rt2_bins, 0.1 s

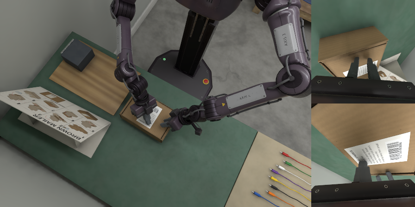R 556 40 894, 35 45 -82, -91 36 -19, 0. L 522 110 895, 30 -50 -81, 90 -13 41, 20. Base. Camera 773 167 1974, -27 -13 -95, -51 86 3

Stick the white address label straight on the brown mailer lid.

0 116 128 128 128 128 128 255 128 128 128 128 128 128 208 128 128 128
